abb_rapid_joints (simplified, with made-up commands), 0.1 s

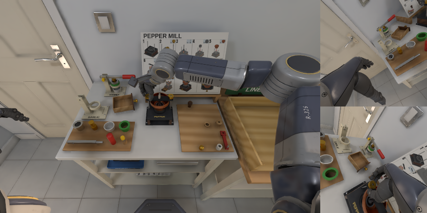R joints 14 99 -95 82 76 -57 41, 547 58 154, -1 -1 -100, 83 56 -1, 26, tips 15 26 124, 24 67 126, 6 67 125, -10 41 61, -21 39 57. L joints -81 -59 137 108 74 -103 -11, 328 479 197, 0 0 -100, -100 0 0, 96, tips 15 12 123, 21 -106 124, 4 -106 125, -13 -107 122, -28 -104 102. Torso joints 559. Base. Head 0 49. Camera 111 2 578, 66 0 -75, 0 -100 0
T_ROB_R: MoveAbsJ [13.9,98.6,-95.0,81.7,76.4,-57.0,40.7], v10, fine, tool0;
T_ROB_R: g_MoveTo 26.1;
T_ROB_R: Set_thumb [14.6,25.9,124.0];
T_ROB_R: Set_index [23.9,67.1,125.9];
T_ROB_R: Set_middle [6.3,66.8,125.3];
T_ROB_R: Set_ring [-9.8,40.6,61.3];
T_ROB_R: Set_little [-21.3,39.4,57.1];
T_ROB_L: MoveAbsJ [-80.6,-59.1,136.8,108.2,74.1,-103.1,-11.3], v10, fine, tool0;
T_ROB_L: g_MoveTo 96.0;
T_ROB_L: Set_thumb [15.0,12.1,123.1];
T_ROB_L: Set_index [21.1,-105.7,124.2];
T_ROB_L: Set_middle [4.0,-106.2,125.3];
T_ROB_L: Set_ring [-12.5,-106.9,121.5];
T_ROB_L: Set_little [-28.1,-104.4,102.2];
Set_torso [559.2];
Set_base [0.0,0.0,0.0];
Set_head [0.1,48.7];

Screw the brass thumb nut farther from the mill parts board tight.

T_ROB_R: MoveAbsJ [16.0,94.0,-90.0,76.4,89.1,-55.0,8.0], v300, fine, tool0;
T_ROB_R: g_MoveTo 25.9;
T_ROB_R: Set_thumb [14.4,26.1,124.0];
T_ROB_R: Set_index [23.8,67.2,125.9];
T_ROB_R: Set_middle [6.5,66.8,125.3];
T_ROB_R: Set_ring [-9.8,39.2,64.5];
T_ROB_R: Set_little [-21.7,40.0,58.2];
T_ROB_L: MoveAbsJ [-80.6,-59.0,136.8,108.2,74.0,-103.0,-11.4], v10, fine, tool0;
Set_head [0.3,48.7];
